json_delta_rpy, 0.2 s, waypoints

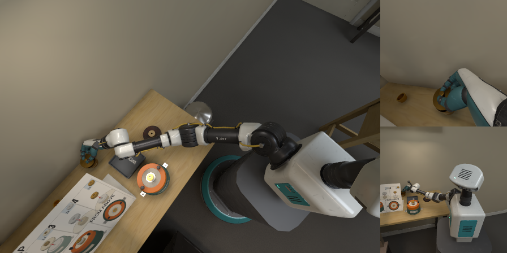R 624 -644 938, 79 23 -57, 28 -96 0, 3, tips 15 34 124, 16 59 125, 7 45 63, -10 42 56, -22 42 51. Base. Camera 351 -229 1792, -24 -26 -94, -77 63 2

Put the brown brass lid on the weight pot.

{"arm": {"position": {"x": 0.6, "y": 0.2, "z": -2.5}, "rotation": {"roll": -0.6, "pitch": 0.4, "yaw": 0.0}, "grip": 0.00, "thumb": {"thumb_x": 2.0, "thumb_y": 14.1, "thumb_z": -4.3}, "index": {"index_x": 1.8, "index_y": -13.3, "index_z": -5.1}, "middle": {"middle_x": 0.0, "middle_y": 0.1, "middle_z": 0.0}, "ring": {"ring_x": -0.1, "ring_y": 0.2, "ring_z": 0.0}, "little": {"little_x": 0.4, "little_y": 0.0, "little_z": -0.1}}, "base": {"forward": -0.2, "left": 0.0, "turn_left": 0.0}}
